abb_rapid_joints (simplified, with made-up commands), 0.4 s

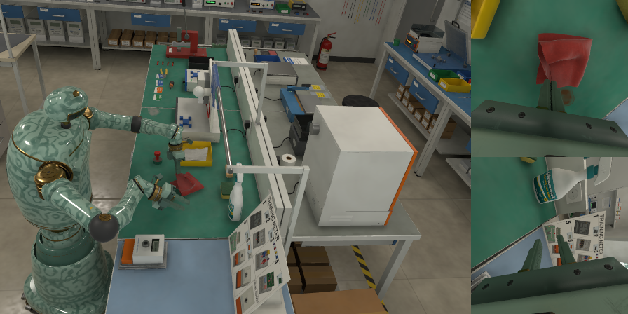R joints 104 52 -103 129 48 -89 30, 578 -198 969, 87 0 -50, 50 -2 87, 30. L joints 71 32 -54 96 109 -121 116, 554 151 877, 9 -18 -98, 37 -91 20, 1. Torso joints 246. Base. Camera 538 -1417 2107, 15 80 -58, 99 -12 9
T_ROB_R: MoveAbsJ [103.8,51.7,-103.1,129.1,48.1,-88.8,29.6], v10, fine, tool0;
T_ROB_R: g_MoveTo 30.1;
T_ROB_L: MoveAbsJ [71.3,32.0,-54.1,95.7,108.9,-121.0,115.5], v10, fine, tool0;
T_ROB_L: g_MoveTo 0.8;
Set_torso [246.3];
Set_base [0.0,0.0,0.0];

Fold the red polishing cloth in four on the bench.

T_ROB_L: MoveAbsJ [73.0,31.5,-55.2,98.4,108.7,-119.7,122.9], v60, fine, tool0;
T_ROB_L: g_MoveTo 0.0;
Set_base [-0.1,-0.1,0.0];
